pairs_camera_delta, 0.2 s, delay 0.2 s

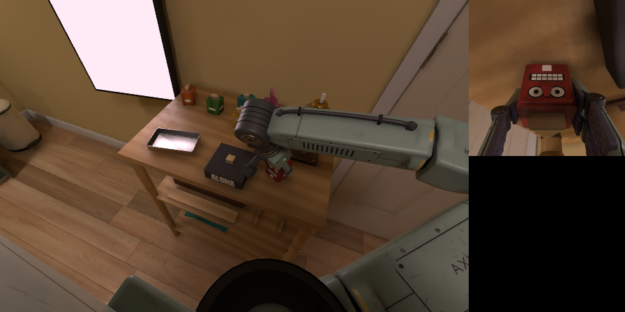R 130 28 590, 36 36 86, -63 -59 51, 53. Base. Camera 505, 0 -66 -75

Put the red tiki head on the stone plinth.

position x=-20 y=-30 z=-31 rotation rx=+0.0 ry=-7.8 rz=-8.9 grip=-9
